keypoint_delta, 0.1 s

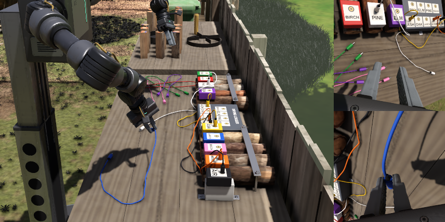R -60 730 1435, 32 87 36, -78 46 -42, 12. L 25 556 2038, 31 85 -43, -38 -31 -87, 27. Base. Camera 1701, 0 42 91, 100 0 0

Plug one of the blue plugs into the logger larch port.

R521504536509500485534491488 L500500500501500500501501500 B500500500
